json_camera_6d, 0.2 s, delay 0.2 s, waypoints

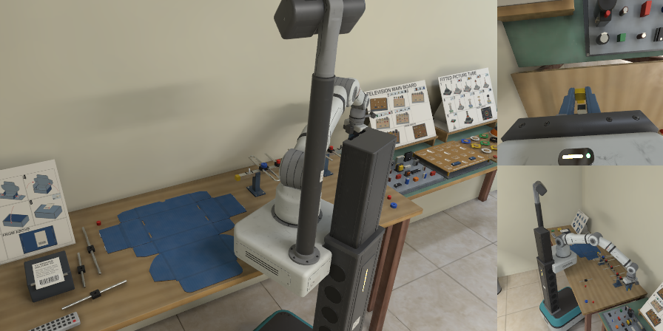R 481 -89 2007, -2 87 50, 49 44 -75, 19. Base. Camera 1003, 2 -87 -49
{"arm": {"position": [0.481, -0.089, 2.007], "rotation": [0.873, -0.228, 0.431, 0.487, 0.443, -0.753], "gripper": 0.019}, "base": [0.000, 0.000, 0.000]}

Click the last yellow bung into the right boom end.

{"arm": {"position": [0.471, -0.086, 2.002], "rotation": [0.873, -0.228, 0.431, 0.487, 0.443, -0.753], "gripper": 0.009}, "base": [0.001, 0.000, 0.000]}
